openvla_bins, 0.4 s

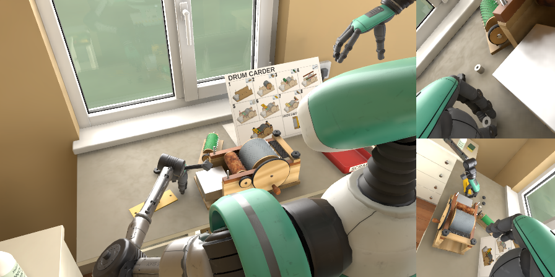R 431 -231 907, 4 81 59, -100 6 0, 96, tips 15 -12 123, 21 106 124, 4 106 125, -13 107 122, -28 104 102. L -88 171 1102, 3 81 58, 5 58 -81, 8, tips 15 -35 124, 23 -56 125, 6 -59 126, -10 -43 56, -22 -42 51. Base. Camera 1655, -5 -80 -59

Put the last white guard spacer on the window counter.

128 128 128 128 128 128 255 128 128 128 128 128 128 128 128 128 128 128 128 128 128 128 128 130 130 128 128 128 0 128 128 128 128 128 128 128 128 128 128 128 128 128 128 128 128 128 128
